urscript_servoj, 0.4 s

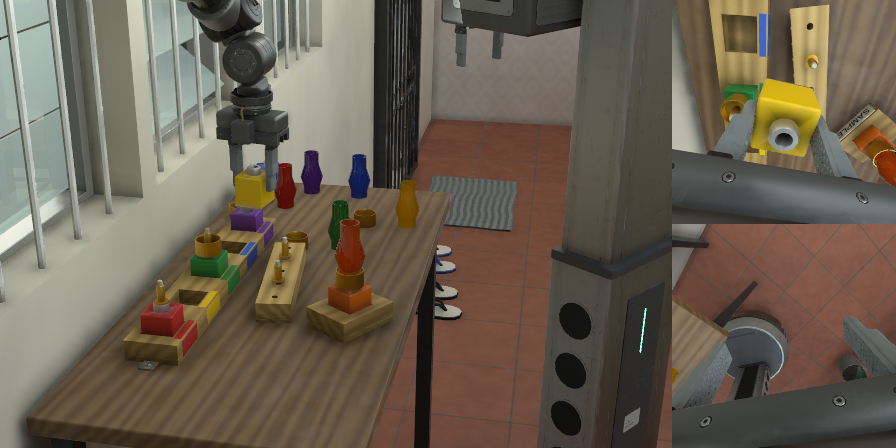R joints 91 46 -111 96 -70 -1 139, 515 -367 1057, 0 0 -100, 0 -100 0, 110. L joints 77 65 -114 124 -62 -24 -99, 334 399 985, 1 0 -100, -89 -45 0, 50. Torso joints 945. Base. Camera -908 1288 1511, 70 -61 -37, -65 -76 -1
servoj([1.5840, 0.8099, -1.9305, 1.6730, -1.2213, -0.0250, 2.4279]) # right
rq_move(0) # right
servoj([1.3526, 1.1335, -1.9955, 2.1563, -1.0748, -0.4126, -1.7330]) # left
rq_move(140) # left
set_torso([0.945])
set_base([0.000, 0.000, 0.0000])

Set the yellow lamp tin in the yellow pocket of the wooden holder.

servoj([1.5834, 0.8093, -1.9308, 1.6699, -1.2208, -0.0242, 2.4256]) # right
servoj([1.2782, 1.3543, -1.9849, 1.9616, -0.9263, -0.3128, -2.0739]) # left
rq_move(163) # left
set_base([0.000, 0.000, -0.0002])
